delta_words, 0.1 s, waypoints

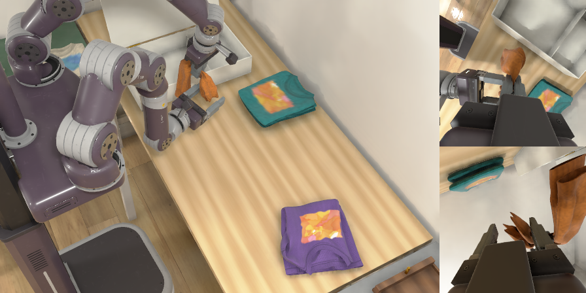R -28 1155 1135, 65 0 76, -74 -20 64, 70. L -67 1100 1174, -20 97 17, 65 0 76, 7. Base. Camera 1313, 0 78 63, 100 0 0

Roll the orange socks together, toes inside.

R right 1 away 2 tipaway 0 L right 0 tipaway 0 close 1 B500501500
